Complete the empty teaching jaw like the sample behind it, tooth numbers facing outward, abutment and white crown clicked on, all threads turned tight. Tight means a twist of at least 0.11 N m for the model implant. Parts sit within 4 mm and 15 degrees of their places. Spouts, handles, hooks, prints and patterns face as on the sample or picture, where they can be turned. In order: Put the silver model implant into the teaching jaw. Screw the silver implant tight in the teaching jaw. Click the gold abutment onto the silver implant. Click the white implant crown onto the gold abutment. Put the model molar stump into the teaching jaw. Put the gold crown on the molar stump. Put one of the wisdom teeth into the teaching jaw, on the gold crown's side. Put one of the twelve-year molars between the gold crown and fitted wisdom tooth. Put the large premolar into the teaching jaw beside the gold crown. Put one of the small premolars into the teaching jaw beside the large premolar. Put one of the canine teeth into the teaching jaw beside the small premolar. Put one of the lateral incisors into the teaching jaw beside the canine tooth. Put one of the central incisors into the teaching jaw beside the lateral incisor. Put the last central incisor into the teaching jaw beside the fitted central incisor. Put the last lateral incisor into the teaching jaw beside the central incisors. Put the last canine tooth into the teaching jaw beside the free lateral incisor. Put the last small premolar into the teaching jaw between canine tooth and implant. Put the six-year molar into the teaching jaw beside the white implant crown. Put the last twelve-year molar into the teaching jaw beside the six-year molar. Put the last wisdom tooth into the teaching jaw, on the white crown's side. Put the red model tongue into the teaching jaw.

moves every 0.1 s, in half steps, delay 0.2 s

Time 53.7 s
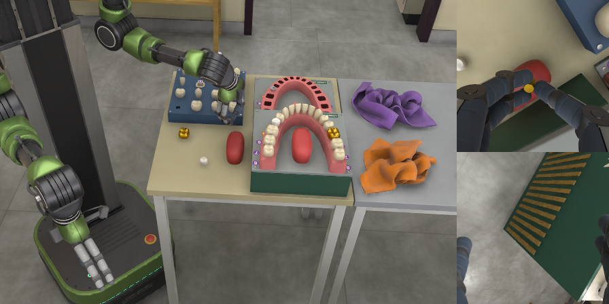C546 R428750401532585458552447433126t500425646i512574647m488574647e366704481 L508768552499600500575501566001t500509644i512491646m488492646e420710584

L599470618501520497500
L593472623501520497500
L588478628501520497500
L582488630501520497500
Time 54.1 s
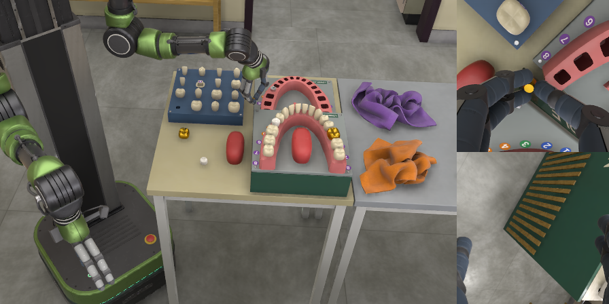C546 R428750401532585458552447433126t500425646i512574647m488574647e366704481 L527762571499600499583501556001t500509644i512491646m488492646e426711577

L570514624501518497500
L556538608501516497500
L535552572500514500500
L517552537500510500500
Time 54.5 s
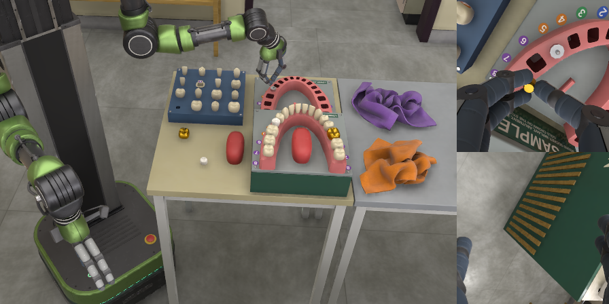C546 R428750401532585458552447433126t500425646i512574647m488574647e366704481 L540761591500600500588500547001t500510644i512491646m488492646e438711576

L505536513
L499518503t500494498i500505498m500504498
Lt500496499i500504499
hold
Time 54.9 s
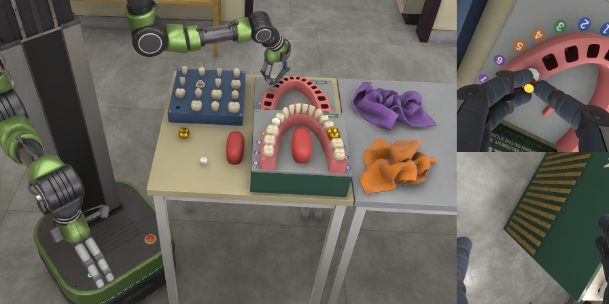C546 R428750402532585458552447433126t500425646i512574647m488574647e366704481 L544770601499600500591501541001t500510644i512491646m488492646e444710577

hold
L498508501i500504498
L498516501
L498520501
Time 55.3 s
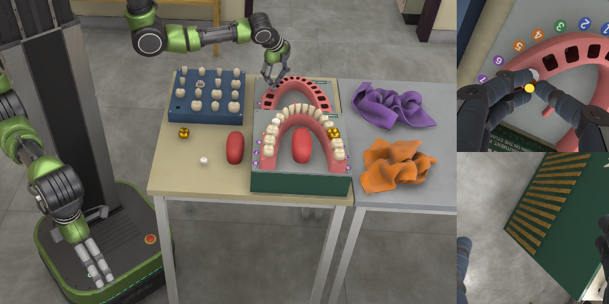C546 R428750401532585458552447433126t500425646i512574647m488574647e366704481 L544771601500600500591500541002t500510645i512491647m488492646e444710577

L498516501
L498512501
L498508501
hold
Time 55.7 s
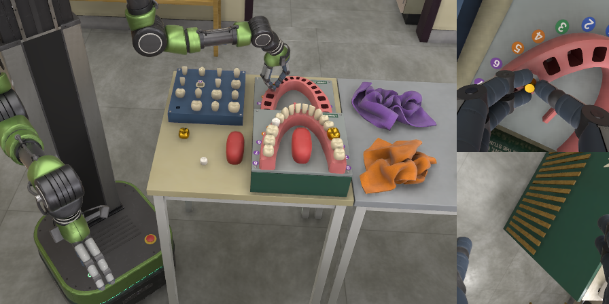C546 R428750401532585458552447433126t500425646i512574647m488574647e366704481 L544774601500600500591501541002t500510645i512491646m488492646e444710577

Lt500494497i500505498
Lt500493497m500505498
Lt500492497
Lt500493497
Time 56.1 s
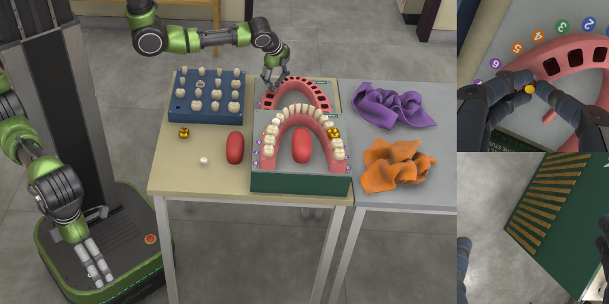C546 R428750401532585458552447433126t500425646i512574647m488574647e366704481 L544774601500600500591500541001t500510645i512492646m488492646e444710577

Li500505498
L496502499t500497498i500502499m500502499
L496498499t500503500i500497500m500496500
Lt500507501i500493501m500492501
